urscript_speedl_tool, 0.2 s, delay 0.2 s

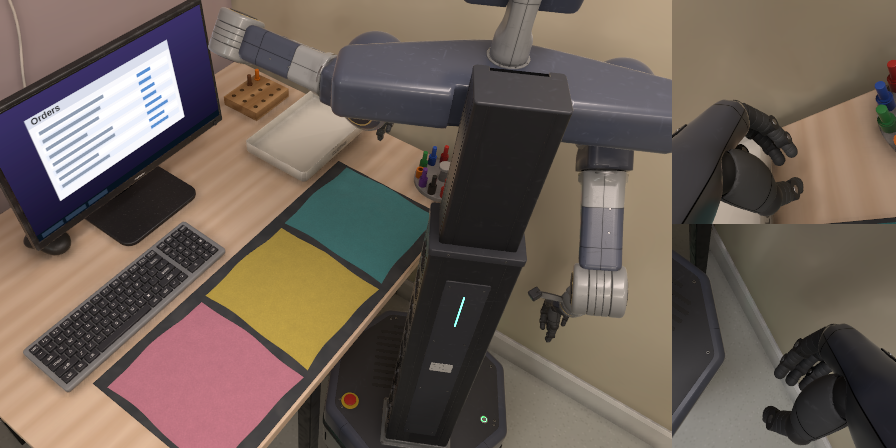R 588 1340 855, -4 96 -29, 12 30 95, 30, tips 15 24 125, 21 69 125, 4 69 125, -12 70 122, -28 72 109. L 157 1002 1211, -2 100 2, -35 2 -94, 19, tips 15 -29 125, 24 -64 125, 6 -64 126, -10 -40 66, -22 -39 59. Base. Camera 1843, 3 74 67, 100 -4 0

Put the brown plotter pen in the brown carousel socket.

speedl(in_tool([0.000, 0.000, 0.000, 0.00, 0.00, 0.00]), a=5) # right
rq_move(177) # right
set_thumb([0.000, 0.000, 0.000]) # right
set_index([0.000, 0.000, 0.000]) # right
set_middle([0.000, 0.000, 0.000]) # right
set_ring([0.000, 0.000, 0.000]) # right
set_little([0.000, 0.000, 0.000]) # right
speedl(in_tool([-0.204, -0.099, 0.008, -0.02, -0.01, -0.50]), a=5) # left
rq_move(203) # left
set_thumb([0.000, 0.000, 0.000]) # left
set_index([0.000, 0.000, 0.000]) # left
set_middle([0.000, 0.000, 0.000]) # left
set_ring([0.000, 0.000, 0.000]) # left
set_little([0.000, 0.000, 0.000]) # left
set_base([0.000, 0.000, 0.00])
